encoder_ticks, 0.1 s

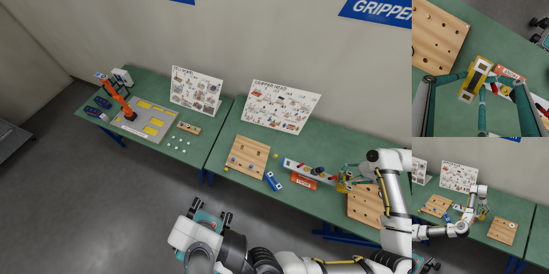R joints 111 69 -98 84 93 -98 -73, 575 -571 144, -1 -3 -100, 4 100 -3, 31, tips 0 -39 199, 12 9 196, -7 10 196. Torso joints 287. Base. Camera 114 14 973, 43 20 -88, 41 -91 -1
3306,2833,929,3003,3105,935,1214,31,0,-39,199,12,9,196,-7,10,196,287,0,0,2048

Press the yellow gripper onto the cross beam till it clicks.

3302,2835,928,3007,3103,940,1216,16,0,-2,188,11,-13,191,-8,-16,190,287,0,0,2048
